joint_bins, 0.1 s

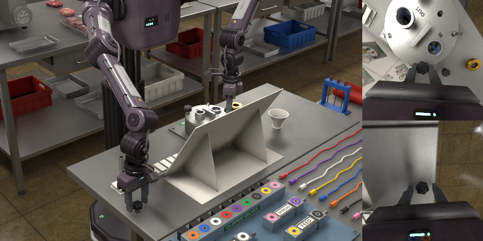R joints 81 33 -126 33 -58 28 -84, 592 -459 34, 0 0 -100, 7 -100 0, 50. L joints 108 22 -131 106 -53 6 -151, 437 106 106, 0 0 -100, -62 78 0, 30. Torso joints 835. Base. Camera 1596 -1192 1013, -65 59 -49, 67 75 1

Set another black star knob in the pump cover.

127 126 127 125 128 130 127 24 128 128 128 128 128 128 128 96 128 128 128 128
